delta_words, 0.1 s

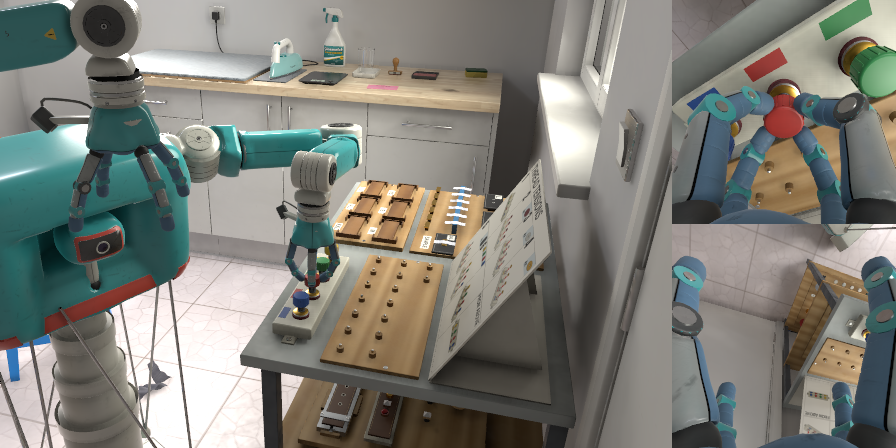R -244 293 678, 0 100 0, 67 0 75, 126, tips 0 -73 123, 72 0 123, 0 72 123, -72 0 123. L -37 580 1008, -1 100 0, 0 0 100, 25, tips 0 19 123, 19 0 123, 0 -19 123, -19 0 122. Base. Camera 1450, 1 42 91, 100 -2 0

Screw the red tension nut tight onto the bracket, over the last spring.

R right 0 L up 1 close 15t500497499i498500499m500503499r502500499
